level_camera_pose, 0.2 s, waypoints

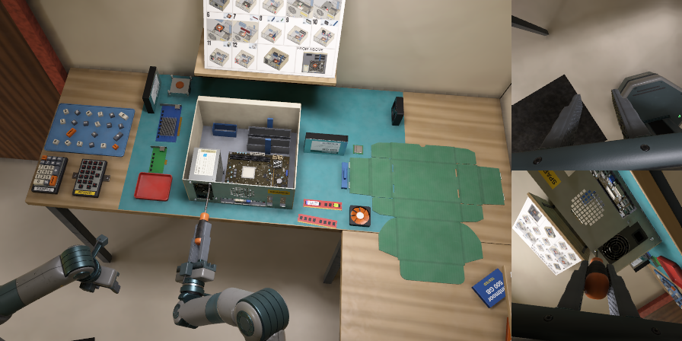R -177 1394 512, 11 1 99, -72 69 7, 29. L -461 1439 345, 0 100 0, 97 0 -23, 50. Base. Camera 2401, -1 89 45, 100 1 0
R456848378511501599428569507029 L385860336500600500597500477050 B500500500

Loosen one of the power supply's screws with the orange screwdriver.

R456849378510500599485599501020
